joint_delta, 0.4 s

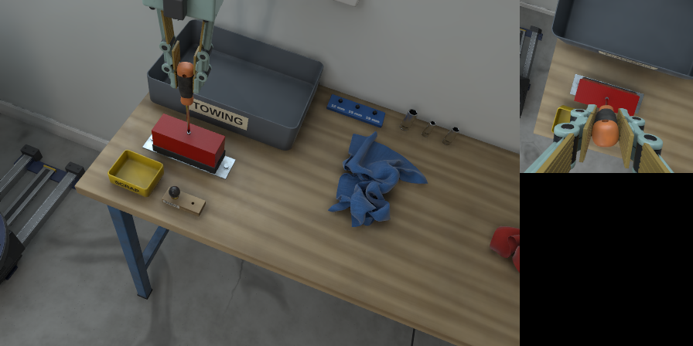R joints -26 39 89 0 52 106, 786 370 252, -1 0 -100, 98 17 -1, 32. Torso joints 167. Camera 1084 -180 825, -12 57 -81, 92 37 12

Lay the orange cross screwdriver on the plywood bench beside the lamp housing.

R500498499498502487469
